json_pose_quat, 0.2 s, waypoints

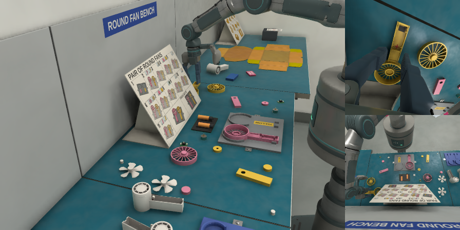R 727 -197 46, -11 -2 -99, -98 -18 11, 37. Base. Camera 147 1102 594, 43 -77 -46, -88 -47 -3
{"arm": {"position": [0.727, -0.197, 0.046], "rotation": [0.043, 0.767, -0.640, -0.037], "gripper": 0.037}, "base": [0.000, 0.000, 0.000]}

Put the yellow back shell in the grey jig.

{"arm": {"position": [0.727, -0.196, 0.045], "rotation": [0.042, 0.765, -0.641, -0.037]}}
